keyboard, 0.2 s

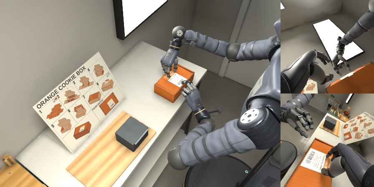R 162 1018 971, 15 98 -14, -68 0 -73, 25, tips 12 17 125, 15 72 125, 7 43 74, -10 40 66, -22 39 59. L 215 987 843, -49 22 84, 12 97 -19, 38, tips 15 -20 124, 24 -74 126, 6 -74 125, -10 -40 66, -22 -39 60. Base. Camera 1962, -1 78 63, 100 2 0

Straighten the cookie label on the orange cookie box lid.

R> d11 f5 s9 x6 thumb 2 3 0 index 0 -1 0 L> a28 r12 s34 k3 l1 z13 thumb 0 4 0 index -1 -4 0 middle 0 -3 0
